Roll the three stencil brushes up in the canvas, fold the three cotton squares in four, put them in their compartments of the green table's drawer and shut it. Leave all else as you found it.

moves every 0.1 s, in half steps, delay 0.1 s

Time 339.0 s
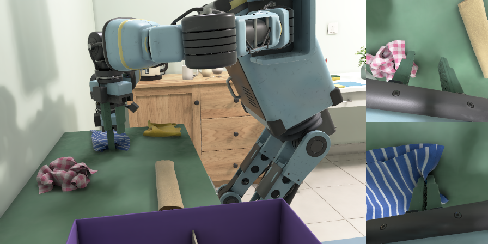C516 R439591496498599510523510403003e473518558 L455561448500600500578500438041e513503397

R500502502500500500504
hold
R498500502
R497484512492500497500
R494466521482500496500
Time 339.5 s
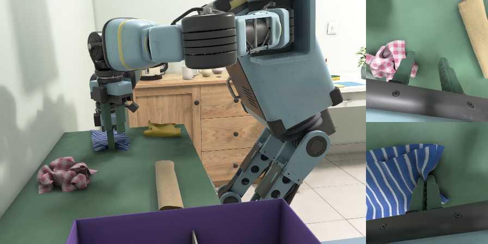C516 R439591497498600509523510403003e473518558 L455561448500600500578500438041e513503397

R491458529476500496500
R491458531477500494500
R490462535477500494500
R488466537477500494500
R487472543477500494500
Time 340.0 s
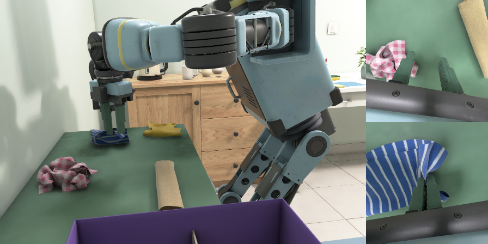C516 R436579506503599486523486404003e466516583 L454561448500600500578500438041e513503397

R487476545477500494500e498500578
R487482547477500494500
R485488547477500494500
R487496549477500494500
R487500549477500494500
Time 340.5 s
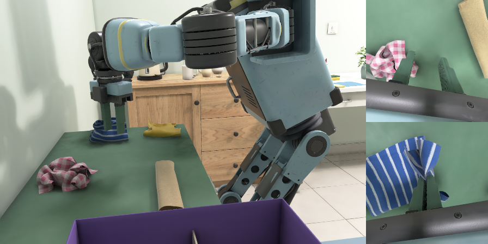C516 R433575518508594467522466409003e466517600 L455561448500600500578500438041e513503397

R487508549476500496500
R487514543478500496500
R491510527488500497500
hold
R500500498500500500500
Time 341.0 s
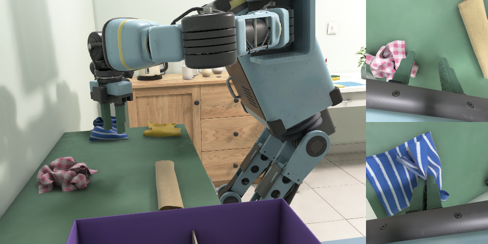C516 R430576528511587452520451415003e471524614 L454561448500600500578500438041e513503397

hold
hold
hold
hold
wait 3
R496512518490500497500
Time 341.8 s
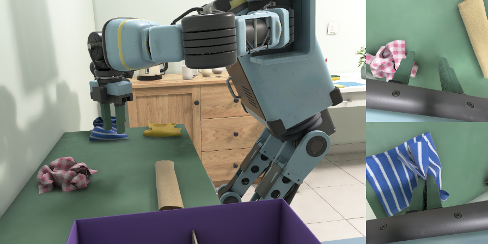C516 R430576528511587452520451415003e471524614 L454561448500600500578500438041e513503397

R490524533480500496500
R488532541477500494500e523530533
R488534535477500494500e522530524
R491538529476500496500e522536516
R494538521478500496500e521536508
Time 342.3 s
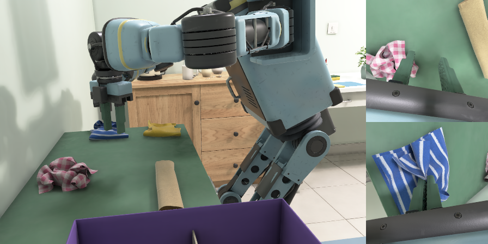C516 R427585537516575436518434427003e476532621 L454561448500600500578500438041e513503397

R497524514486502497500e514520503
Re506508503
hold
hold
hold
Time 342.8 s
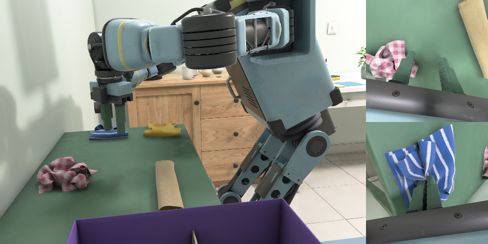C516 R427588538516571431516429431003e478535621 L455561448500600500578500438041e513503397

hold
hold
R500500500
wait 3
R500496496500498500510
R501492492500498500520
R501492492
R503492492500500500511
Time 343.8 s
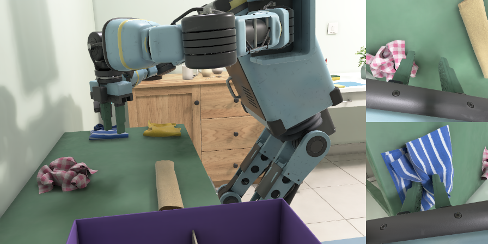C516 R427587537517571431517429431023e478534621 L454561448500600500578500438041e513503397

R503492492
R501494494
hold
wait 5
R500500502
hold
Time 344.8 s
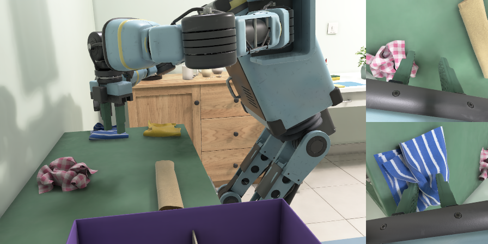C516 R427585536517571431517429431031e477534620 L454561448500600500578500438041e513503397

hold
hold
R496498520510500503500
R492494535520500504495
R491484531523502506500
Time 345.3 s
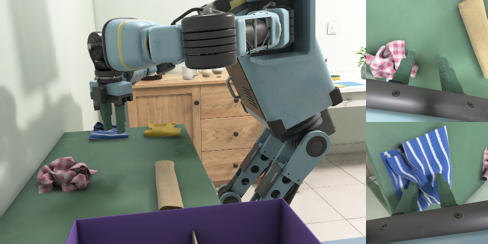C516 R427585539516574435518433428030e477533621 L454561448500600500578500438041e513503397

R492480519525500507494
R492478515528500505500
R491478509528500505494
R491482491531500507500
R489484473533498508495e469458449
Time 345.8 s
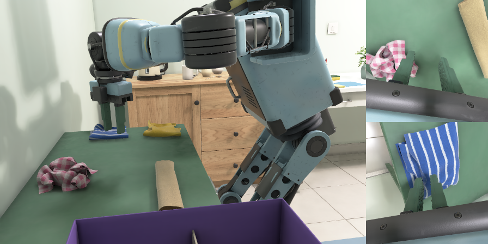C516 R424580544511589455520454414013e474524622 L454561448500600500578500438041e513503397

R488484463535500508500
R486484464535500508497
R488484465535500508500
R487484468531500509500
R494490481519500506500
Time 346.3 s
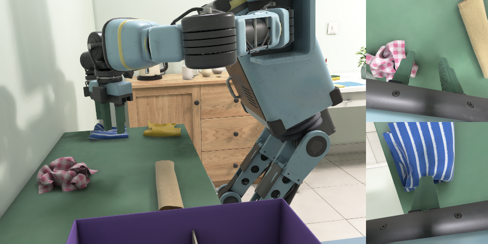C516 R421575534504599486523485404000e466514604 L454561448500600500578500438041e513503397

R499496494
hold
hold
hold
B500503500
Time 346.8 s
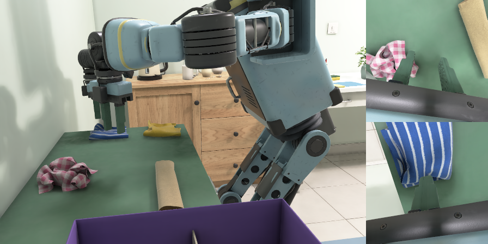C516 R420575532502600491523491403000e465512598 L454561448500600500578500438041e513503397

B500507500
B500513500
B500518500
B500523500
B500526500
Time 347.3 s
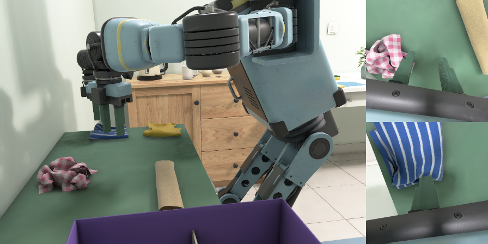C516 R421575525502600491523491403000e466512590 L455561441500600500578500438041e514503390

B500529501
B500533501
B500535500
B500536500
B500536500
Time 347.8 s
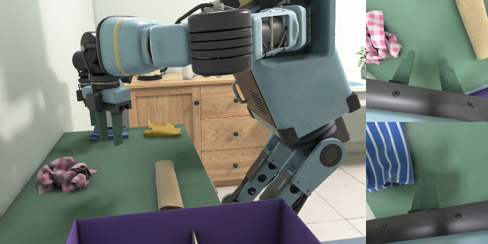C516 R423575509502600491523491403000e467512576 L457561424500600500578500438041e515503376

B500536500
B500535500
B500534501
B500532501
B500528500
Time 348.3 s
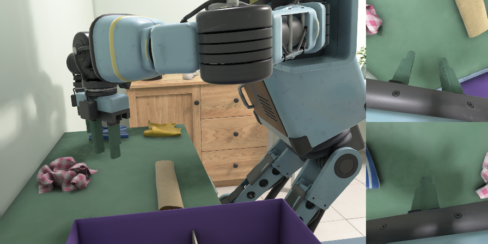C516 R425575488502600491523491403000e470512553 L460561403500600500578500438041e518503353

B500524500
B500520500
B500516500
B500511500
hold
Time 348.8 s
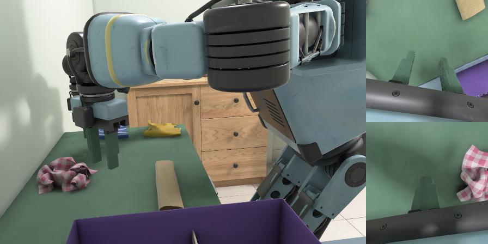C516 R426575478502600492523491403000e471512544 L461561394500600500578500438041e519503344

hold
hold
hold
hold
hold
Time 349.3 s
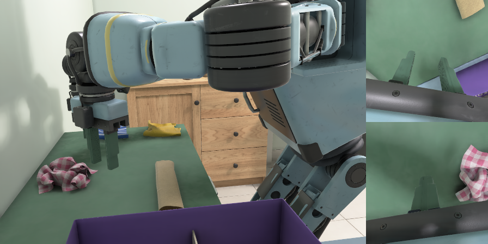C516 R426575478502600491523491403000e471512543 L461561394500600500578500438041e519503343

hold
R500500500500502500507
R503498492502512500500
R506496485504524500509
R508496481504530500500
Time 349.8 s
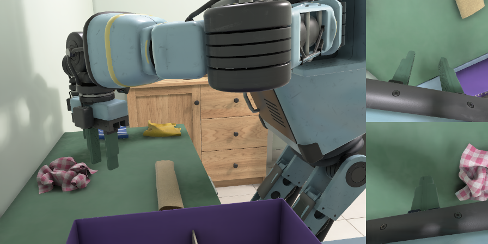C516 R427574476501600492517492402000e471512543 L461561393500600500578500438041e519503343

R508498483504532498513
R506496483504532498500
R506496481504530500504
R506496483504530500500
R508496483504530498504
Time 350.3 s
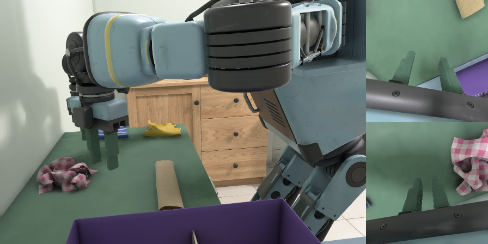C516 R429573471500600496485496401017e470512537 L461561393500600500578500438041e519503343

R508496483504530498500
R506496481504530500504
R508496481504530500500
R508498483504532500500e500492480
R506502481502534500500
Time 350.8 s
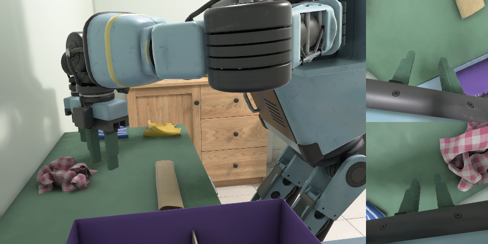C516 R431572466500600500460499408025e470511532 L461561393500600500578500438041e519503343

R507504477500534500503
R509506475500534500500
R507506477500536500500
R507506477500536500500
R507506475500536500503
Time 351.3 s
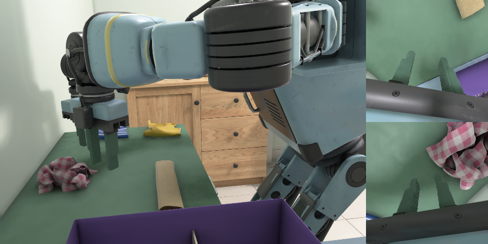C516 R432574460500600500432500427028e471512526 L461561393500600500578500438041e519503343

R507506477500536500500
R509506477500536500500
R507506477500536500500
R507504477500532500500
R505502487500520500500
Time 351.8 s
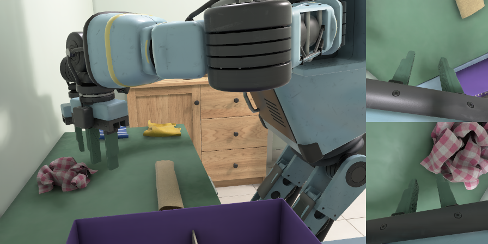C516 R435575453500600500410500456031e473514519 L461561393500600500578500438041e519503343

R503502494500506500503
hold
hold
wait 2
R498534500500504500500e503510494
R496568498500508500500e509526487
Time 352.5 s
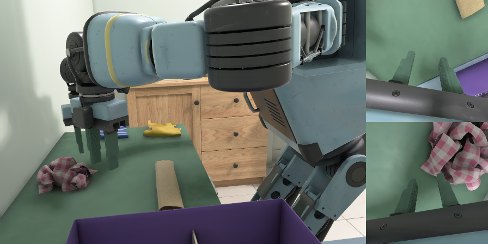C516 R435575452500600500409500458034e473514518 L461561393500600500578500438041e519503343

R498572496
R498550498
R500530500500500502500
R500516500
R500508500
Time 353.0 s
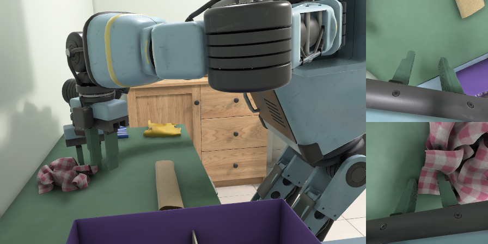C516 R435590452500600500408500462034e475520515 L461561393500600500578500438041e519503343

R500508500
hold
hold
hold
hold
R500504500498500502500
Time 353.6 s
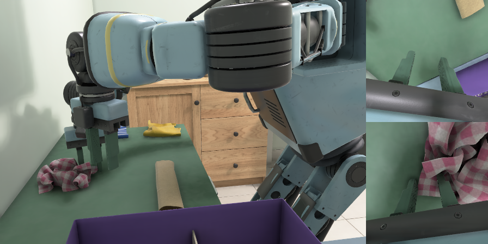C516 R434591452499600500408499462034e475521515 L461561393500600500578500438041e519503343

R500506500497500506496
R498504500
R496504500500500502494
R494506497500500502500
R492504497498500502495
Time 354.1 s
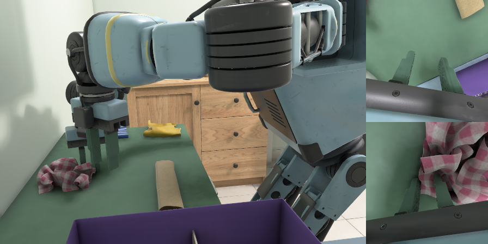C516 R434591452497600499408496462024e475521517 L461561393500600500578500438041e519503343

R492504499498500502500
R494506499500500502495
R494506499500500504500
R494504499498500504495
R492504499498500504500
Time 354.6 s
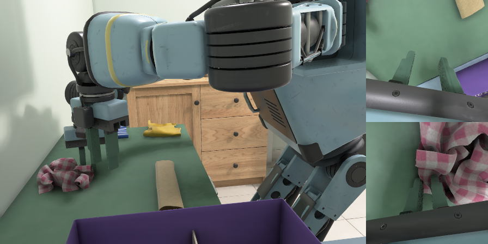C516 R433591451494600498408494462009e475521516 L461561393500600500578500438041e519503343

R492504499498500504497
R492504497497500506500
R494504499497500506497
R496504500
R496504500
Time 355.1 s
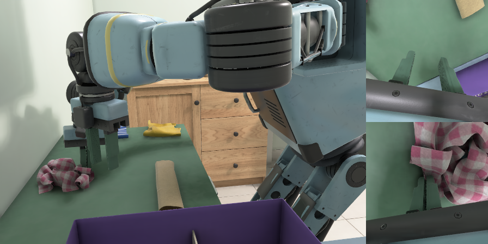C516 R431591451490599496408489462002e475521517 L461561393500600500578500438041e519503343

hold
hold
R500504500500500500504
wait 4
R510488519505500488500
R518474538508502479500
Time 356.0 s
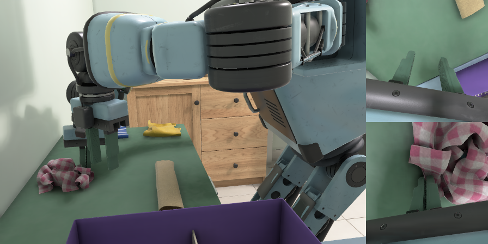C516 R431591450490599496408489462002e475521517 L461561393500600500578500438041e519503343

R517478548506502485500
R517492550503504494500
R517500550500504498500e491496561
R513500550500504498500
R513500552500506498500
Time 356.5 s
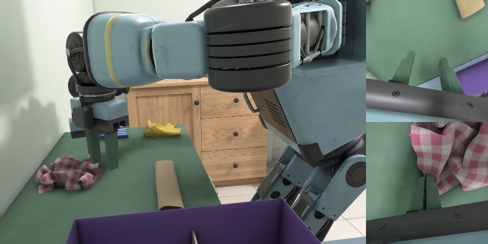C516 R435587462500600500407499464002e472520528 L461561393500600500578500438041e519503343

R515500552500506500500
R513500552500504500500
R513500550500504500500
R513500550500504500500
R515500550500504498500
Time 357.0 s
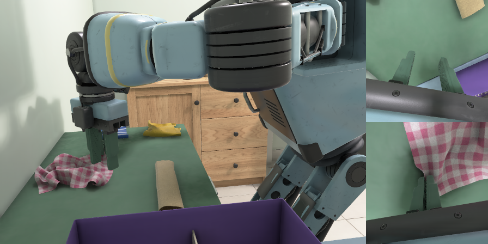C516 R439587476499600500405499468002e472520544 L461561393500600500578500438041e519503343

R515500550502504498500
R511500545502504500500
R507500529500504500500
hold
hold
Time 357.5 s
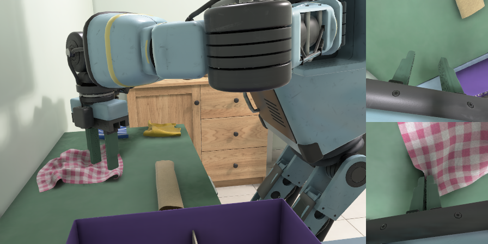C516 R442587488500600500404500472002e475520556 L461561393500600500578500438041e519503343

hold
hold
L496512534500502500500
L493522568500504500500
L489528583500506500500
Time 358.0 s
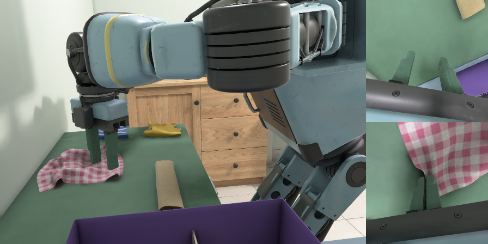C516 R442587488500600500404500472002e475520556 L461562396500600500578500438041e518503344

L489526581500504500500
L491526580500504500500
R500500500 L491526580500504500500e452512553
L489526579500504500500e454510555
Re498492500 L489526581500506500500e458514558
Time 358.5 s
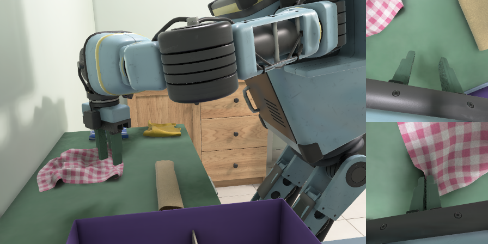C516 R442587488500600500404500472002e475520556 L458569418500600500575500434041e504508357

L491528582500506500500e461518560
L490524573500504500500e466516557
L495516546
hold
L500498500
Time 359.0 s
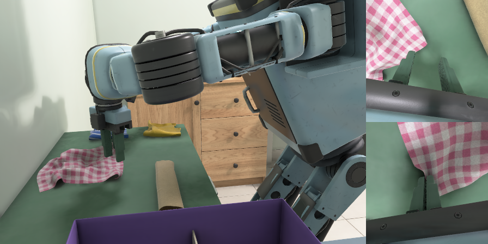C516 R442587488500600500404500472002e474519556 L456575437501600499573499431041e495512371

hold
hold
hold
L492524495500500500512
L483550488500500500525
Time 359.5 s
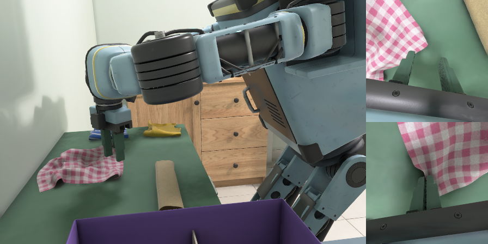C516 R442587488500600500404500472002e474519556 L455577437500600500573500431042e495513371

L479560488
L483554490
L489538493
L496524498
L500516500
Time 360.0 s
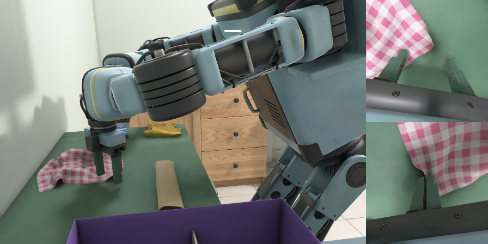C516 R442587488500600500404500472002e474519556 L451589435500600500573500431066e495519373

L500516500
L488510497
L478502496
L474502495
L474502495
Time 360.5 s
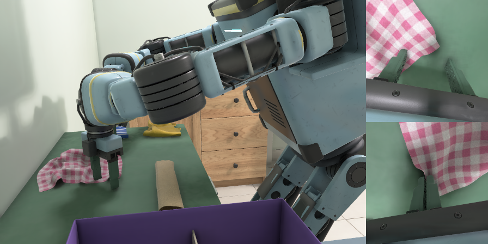C516 R442587488500600500404500472002e474519556 L448591434500600500573500431066e495520374

L474502495
L476502495500500500500
L484502496
hold
hold
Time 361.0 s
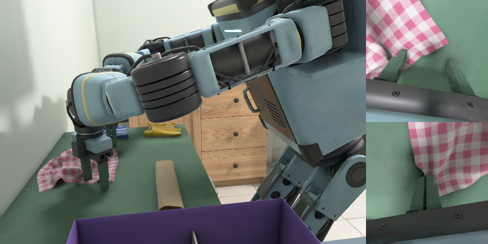C516 R442587488500600500404500472002e474519556 L443591433500600500572500431066e494520377

hold
L502484500e498484498
L506470503500500500488
L510474515500496500500
L517490528500490500481
L518494534500488500500
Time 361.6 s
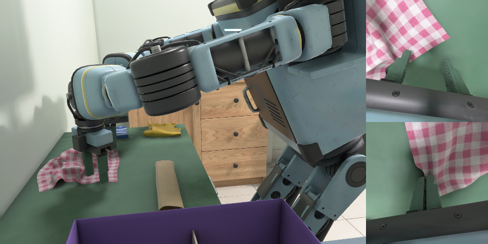C516 R442587488500600500404500472002e474519556 L445587435500600500574500433047e493517377

L517500532500490500500
L510514519500494500500
L503526506
L500524500
L500512500
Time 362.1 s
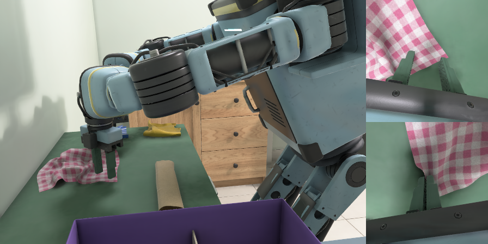C516 R442587488500600500404500472002e474519556 L448589440500600500578500438042e493519379

L500506500
L500506500
hold
L500504500
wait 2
L500504500500500500495
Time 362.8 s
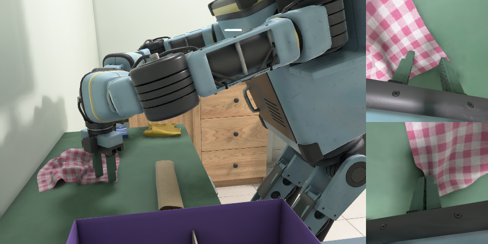C516 R442587488500600500404500472002e474519556 L448591440500600500578500437042e493520380

hold
hold
hold
L500504500500500500495
hold
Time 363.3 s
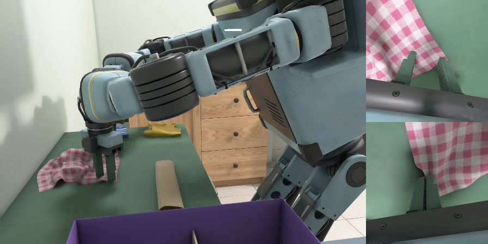C516 R442587488500600500404500472002e474519556 L448591440500600500578500437032e493520380

hold
hold
L500504500500498500495
hold
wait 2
L500504498502500500495
